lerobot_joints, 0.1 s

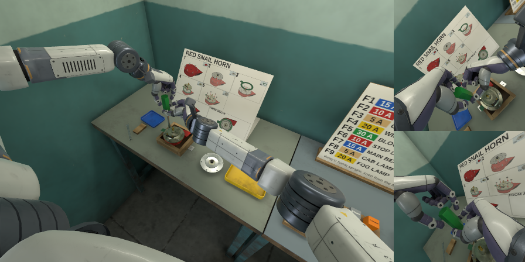R joints 59 -16 -85 50 -5 -13 145, 581 363 164, -5 95 -31, 100 6 0, 12, tips 15 27 124, 15 63 126, 7 45 63, -10 43 56, -22 41 51. L joints 108 69 -119 97 95 -41 0, 581 366 207, 0 1 -100, -91 42 0, 24, tips 15 -20 124, 16 -74 126, 6 -43 74, -10 -40 66, -21 -39 60. Torso joints 776. Base. Head 24 48. Camera 122 32 646, 61 27 -74, 41 -91 0
{"right_j1.pos": 59.0, "right_j2.pos": -15.6, "right_j3.pos": -85.0, "right_j4.pos": 49.8, "right_j5.pos": -5.2, "right_j6.pos": -12.7, "right_j7.pos": 145.2, "right_grip.pos": 12, "right_thumb_x.pos": 14.8, "right_thumb_y.pos": 27.4, "right_thumb_z.pos": 124.3, "right_index_x.pos": 15.1, "right_index_y.pos": 63.1, "right_index_z.pos": 125.8, "right_middle_x.pos": 6.7, "right_middle_y.pos": 44.8, "right_middle_z.pos": 63.3, "right_ring_x.pos": -10.0, "right_ring_y.pos": 43.2, "right_ring_z.pos": 55.7, "right_little_x.pos": -21.8, "right_little_y.pos": 41.4, "right_little_z.pos": 51.2, "left_j1.pos": 108.5, "left_j2.pos": 69.5, "left_j3.pos": -119.3, "left_j4.pos": 96.8, "left_j5.pos": 94.6, "left_j6.pos": -40.7, "left_j7.pos": 0.3, "left_grip.pos": 25, "left_thumb_x.pos": 15.2, "left_thumb_y.pos": -19.5, "left_thumb_z.pos": 124.4, "left_index_x.pos": 15.6, "left_index_y.pos": -73.9, "left_index_z.pos": 125.7, "left_middle_x.pos": 6.1, "left_middle_y.pos": -43.4, "left_middle_z.pos": 74.2, "left_ring_x.pos": -10.0, "left_ring_y.pos": -40.2, "left_ring_z.pos": 66.1, "left_little_x.pos": -21.2, "left_little_y.pos": -39.0, "left_little_z.pos": 59.6, "t1.pos": 775.7, "forward.pos": 0.0, "left.pos": 0.0, "turn_left.pos": 0.0, "pan.pos": 24.1, "tilt.pos": 48.0}

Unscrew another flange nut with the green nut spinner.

{"right_j1.pos": 59.2, "right_j2.pos": -15.6, "right_j3.pos": -85.1, "right_j4.pos": 49.8, "right_j5.pos": -5.0, "right_j6.pos": -12.7, "right_j7.pos": 145.2, "right_grip.pos": 0, "right_thumb_x.pos": 15.9, "right_thumb_y.pos": 41.7, "right_thumb_z.pos": 120.5, "right_index_x.pos": 17.2, "right_index_y.pos": 48.9, "right_index_z.pos": 121.6, "right_middle_x.pos": 6.7, "right_middle_y.pos": 44.8, "right_middle_z.pos": 63.2, "right_ring_x.pos": -10.4, "right_ring_y.pos": 42.7, "right_ring_z.pos": 55.8, "right_little_x.pos": -21.2, "right_little_y.pos": 40.6, "right_little_z.pos": 51.5, "left_j1.pos": 97.3, "left_j2.pos": 68.5, "left_j3.pos": -105.5, "left_j4.pos": 88.4, "left_j5.pos": 112.5, "left_j6.pos": -48.9, "left_j7.pos": -33.6, "left_grip.pos": 25, "left_thumb_x.pos": 15.2, "left_thumb_y.pos": -19.3, "left_thumb_z.pos": 124.4, "left_index_x.pos": 15.6, "left_index_y.pos": -74.2, "left_index_z.pos": 125.7, "left_middle_x.pos": 6.5, "left_middle_y.pos": -43.5, "left_middle_z.pos": 74.0, "left_ring_x.pos": -10.1, "left_ring_y.pos": -40.3, "left_ring_z.pos": 65.8, "left_little_x.pos": -21.0, "left_little_y.pos": -38.9, "left_little_z.pos": 59.6, "t1.pos": 774.8, "forward.pos": 0.1, "left.pos": 0.0, "turn_left.pos": 0.0, "pan.pos": 23.9, "tilt.pos": 48.0}
